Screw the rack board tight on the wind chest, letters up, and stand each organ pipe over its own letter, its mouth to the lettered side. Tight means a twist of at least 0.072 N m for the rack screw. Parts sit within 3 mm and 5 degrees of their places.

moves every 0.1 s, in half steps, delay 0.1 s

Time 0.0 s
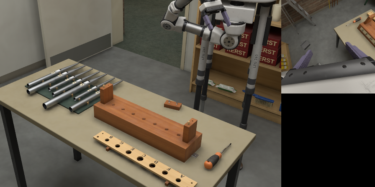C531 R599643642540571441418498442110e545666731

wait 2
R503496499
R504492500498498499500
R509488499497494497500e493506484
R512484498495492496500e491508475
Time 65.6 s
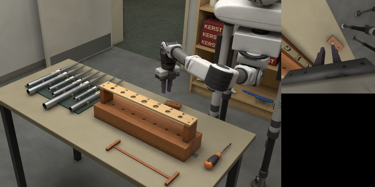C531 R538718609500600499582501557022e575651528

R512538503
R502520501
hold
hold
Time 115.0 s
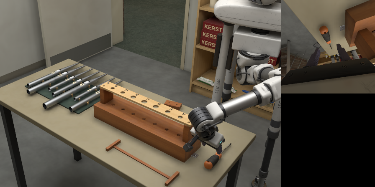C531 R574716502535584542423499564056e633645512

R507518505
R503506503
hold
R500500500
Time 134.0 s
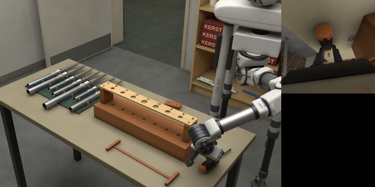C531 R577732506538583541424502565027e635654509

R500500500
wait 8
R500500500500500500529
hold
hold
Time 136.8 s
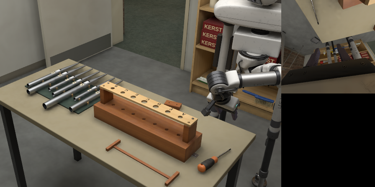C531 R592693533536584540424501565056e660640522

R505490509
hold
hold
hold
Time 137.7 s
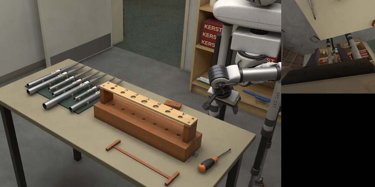C531 R591691536537584541424501566056e657639524

B499483497
B499481496
B499478496
B499475495
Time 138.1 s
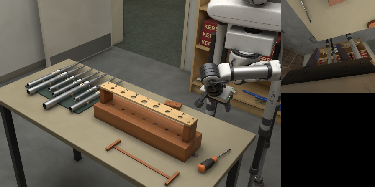C531 R583691540537583541425501566056e649639528

B499472495
B498470494
B498468494
B498466494
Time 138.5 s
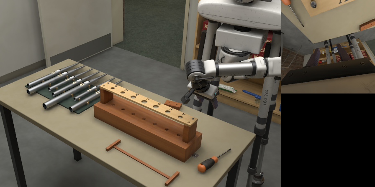C531 R573691546538583540426501567056e640639532

B498464493
B498463493
B498461492
B498459492
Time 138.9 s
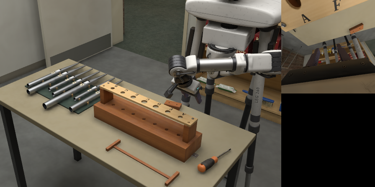C531 R555691556538584539428501569056e620639542

B498457492
B498456492
B497455492
B497455491
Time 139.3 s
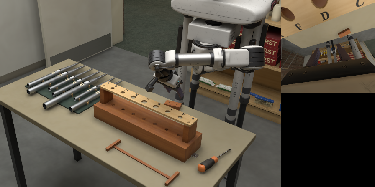C531 R537691567539584538429501571056e601639552

B497454491
B498453491
B498453491
B498453491
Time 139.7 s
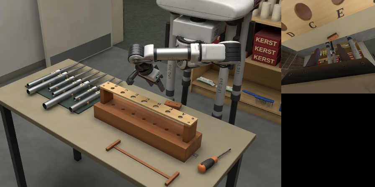C531 R518691580540584537431501573056e582639563

B497453491
B497453491
B497454491
B498454491
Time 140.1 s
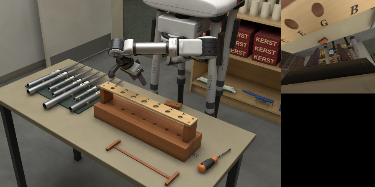C531 R499691594541584536433501574056e562639574

B498455492
B498456492
B497458492
B497459492
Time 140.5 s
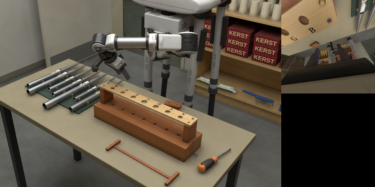C531 R481691607542584535435501576056e544639586

B498460492
B498461493
B498463493
B498466493
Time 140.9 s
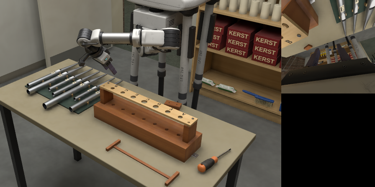C531 R465691619543583534437501577056e528639596

B499468494
B499470495
B499472495
B498474495
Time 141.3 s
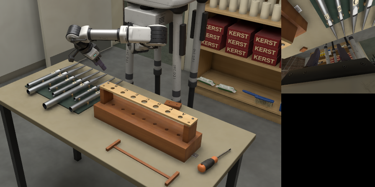C531 R453691628544583533438501578056e516639605

B498477495
B499480496
B500483497
B500485497
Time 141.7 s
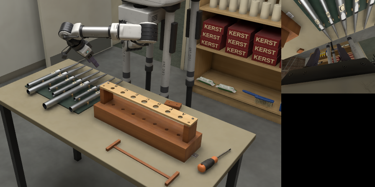C531 R445691636544584533439501579056e508639611

B499488498
B499491498
B499494499
hold
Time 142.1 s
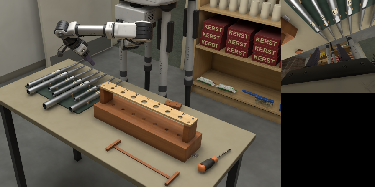C531 R441691639544584533440501580056e504639613

hold
hold
R484510507500500500478
R464520513500498500500
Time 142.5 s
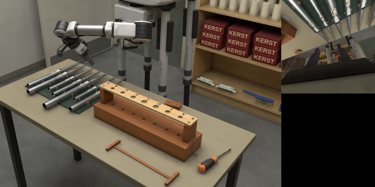C531 R440691639544584533439501580056e503639613

R438534524499492502500
R418546531499484502500e425542471
R402554538499480502500e411554470
R394560543499476502500e409544480
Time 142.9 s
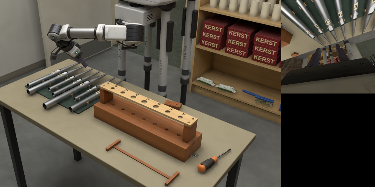C531 R426699645542584535434501575035e487646608

R393560545498476504500
R398560542499476502500
R424564538499484502500
R454564533501492503500
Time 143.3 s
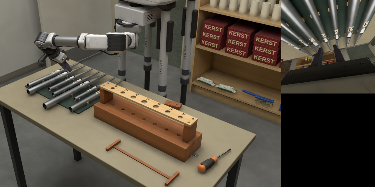C531 R405712654535584541422502563034e469653608

R483550525
R500534515499498502500
R504518506
hold
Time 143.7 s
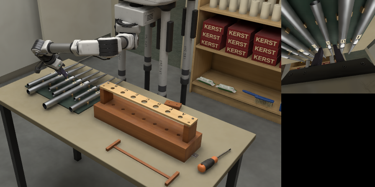C531 R401721659533585542421501561034e466656607

hold
hold
R504512506
R507526509
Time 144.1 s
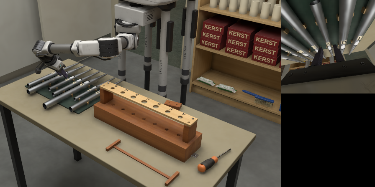C531 R402723659533585541421501561034e466657607

R508538512
R506540511
R504534506
R501524503
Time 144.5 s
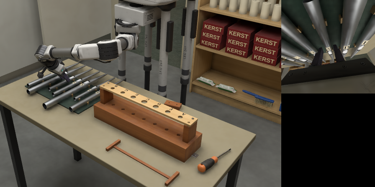C531 R403730661533585542421501561034e466660606

hold
R500504500
hold
R500500500500500500481
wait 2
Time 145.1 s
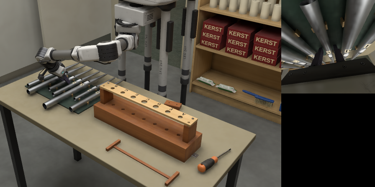C531 R403732661533585542421501561033e465661606

hold
hold
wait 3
R501480498
R503456497
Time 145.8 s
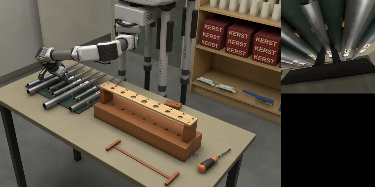C531 R403732661533585542421501561021e466660606

R515426491
R530408480
R557410461497500503500
R581422445493500506500e610484496
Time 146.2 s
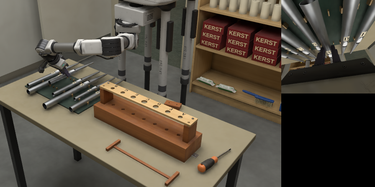C531 R407716658532585541421500561021e476651607

R595436433488500508500e628496499
R599444428483500510500e635486514
R600446426479500515500
R598446426473500519500
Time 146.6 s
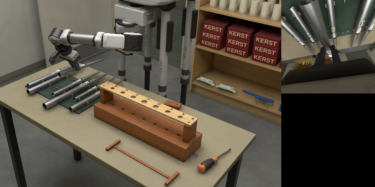C531 R427702644525591532421500561021e505648610

R597446423469500522500
R595446422469500524500
R597446423469500524500e635506577
R597444423467500523500e625516584
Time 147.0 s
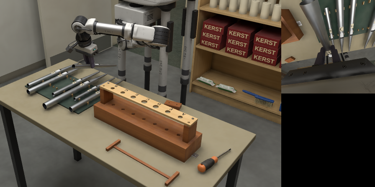C531 R447691628508599512421500561021e535647623

R595442422466500525500e613534583
R595442422466500525500e603532592
R595442422466500525500e592518607
R595440422467500523500e577530597
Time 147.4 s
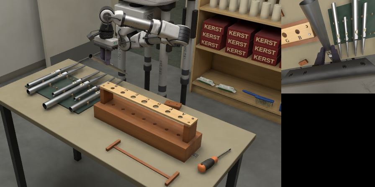C531 R467679612490599487421500561021e557653643

R595440422469500524500e561556573
R594442420468500526500e545568553
R594440420466498525500
R596440420466498525500
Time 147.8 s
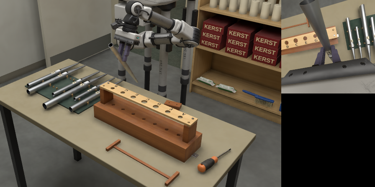C531 R487666595473590465421500561021e568665656

R594440420468500526500
R593442417468500526500
R593442415469500524500
R592442414472498521500
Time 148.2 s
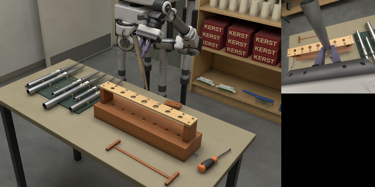C531 R505655580459575448421499561021e570675659

R590446412475498518500
R588450408481500514500
R583458402487500512500
R575464397491500507500
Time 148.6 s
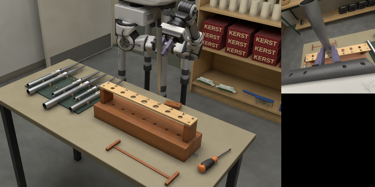C531 R527643559450558436421499561021e567678652

R565476389494498504500
R554488386
R542504398
R530514422
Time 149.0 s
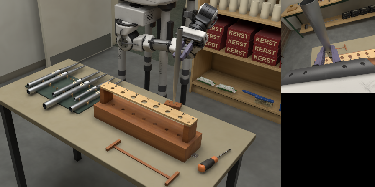C531 R541640537448554434421499561021e559668640

R516524455
R503526482498500499500
R498518495
hold
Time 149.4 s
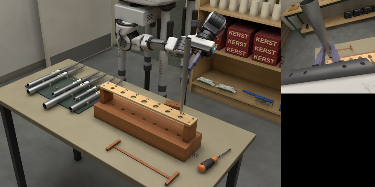C531 R544645528449554433420500561021e557669637

hold
hold
hold
hold
R497516501
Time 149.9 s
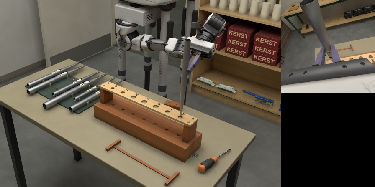C531 R544645528449554433421500561021e557669637

R497536501
R499558502
R499572502
R500578500
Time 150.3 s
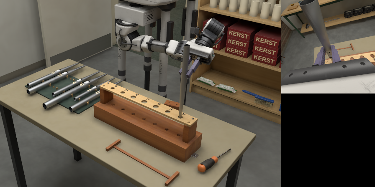C531 R544652528449554433421500561021e559674638

R500574500
R499560502
R500542500
R500526500
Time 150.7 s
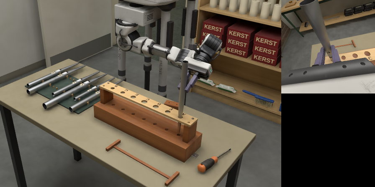C531 R544668529448554433421500561021e561688642

R500516500
hold
R500504500
hold
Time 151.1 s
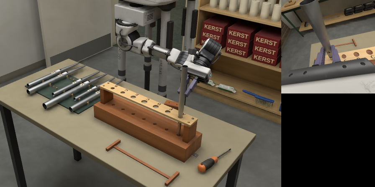C531 R544671529448553433421500561021e561689642

hold
R500500500500500500500
hold
hold
hold
R500500500500500500513
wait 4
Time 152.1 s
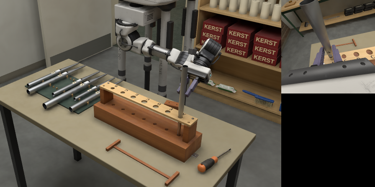C531 R544671529448553433421500561033e561689642

hold
hold
hold
R511502515
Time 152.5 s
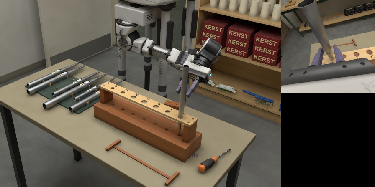C531 R544671529448553433421500561034e561689642

R522504537502500501504
R521506569
R503508592501500498500
R464514598504500495500
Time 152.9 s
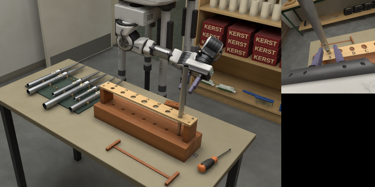C531 R547672542449554433420500561038e566694652

R423520592507502494500
R400524586512502492500
R393524586515502491500
R393522586518500488500
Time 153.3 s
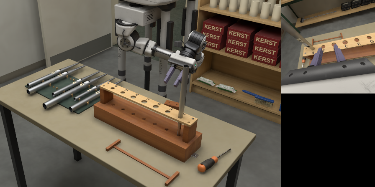C531 R528676560452561437421500561038e569701663

R394524584521500485500
R394526584525502482500
R393526586528502479500
R394526588529502477500
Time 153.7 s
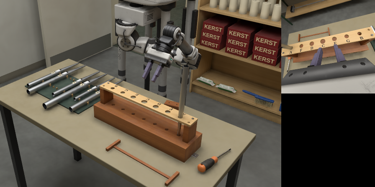C531 R507681578461576448420500560038e571694664

R396526589531502478500
R396526589530502480500
R395524587531500478500
R395524587529500477500
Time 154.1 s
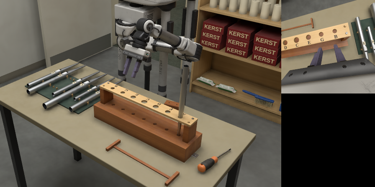C531 R485686597474590466420500561038e569678655

R395524587528500479500
R397524587528502479500
R396524585530502480500
R394524584530500480500e397424403
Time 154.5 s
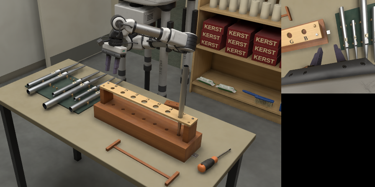C531 R464691615489598485421501561038e555659638

R394524584530500480500
R395524582528502479500
R395522582528500479500
R394522579530500480500e343490420
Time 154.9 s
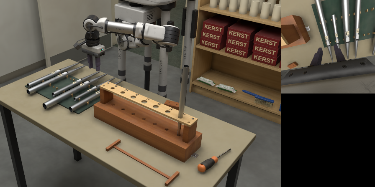C531 R442696632506600505421501561038e528645620

R392524579530500480500e337520424
R391528576530500480500e335522443
R390526573527500481500e340516464
R389526571525500482500
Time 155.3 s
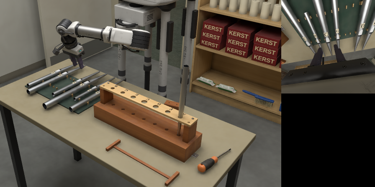C531 R419702648521594525421501561038e493648608

R388530566521500485500
R387532564520500489500
R385530563516500492500
R385530563511500494500
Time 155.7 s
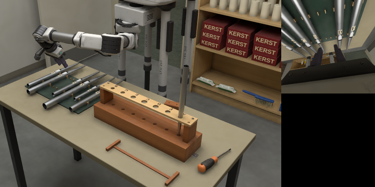C531 R396708662531587538421501561038e462654609

R391534559509500495500
R416544552
R446550543
R475544529501498503500
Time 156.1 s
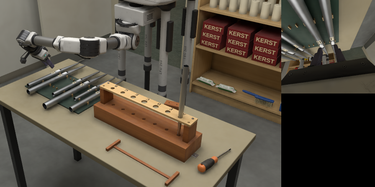C531 R378717674534585541421502562038e441661616

R495534517
R504520506
hold
hold
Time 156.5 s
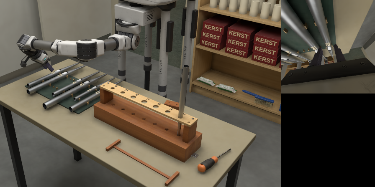C531 R378721676533585542421501561038e440663616

hold
R503514503
R505530509500502500500
R507540509
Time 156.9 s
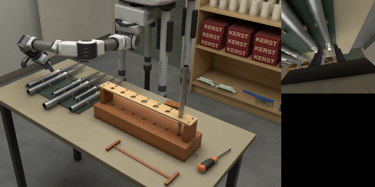C531 R378724677533585542421501561038e440664616

R507542509
R505536504
R501526503
R502514501
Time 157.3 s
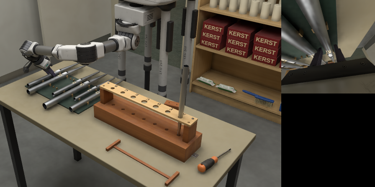C531 R379732678533585542421501562038e440668615

hold
R500500500
R500500500500500500481
hold
hold
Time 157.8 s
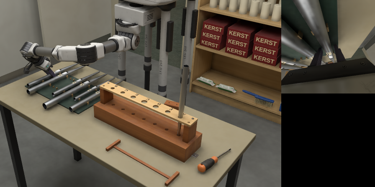C531 R379732678533585541421501562037e440668615

hold
hold
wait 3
R500478500
R503452497
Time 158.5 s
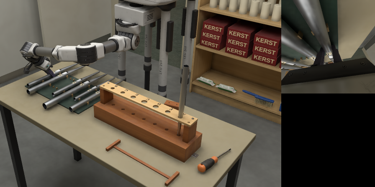C531 R380732678533585542421501562024e440668615

R518420488499500502500
R538402477497500501500
R566408456495500502500e577450476
R589426437491500505500
